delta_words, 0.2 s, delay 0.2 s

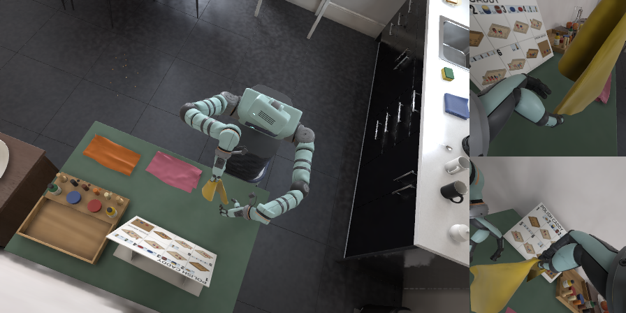R 133 1118 410, -7 98 -19, -34 -20 -92, 0, tips 13 32 105, 18 40 105, 2 38 105. L 210 1285 358, -26 70 67, 83 -19 53, 47, tips 13 -10 105, 18 -69 105, 4 -69 105. Base. Camera 2214, 17 89 42, 98 -19 0

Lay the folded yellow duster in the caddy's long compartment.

R up 1 tipaway 0t503528486i497481490m502492495 L right 1 down 13 away 19 tipaway 0 open 1t500500500i500500500m500500500 B500500500
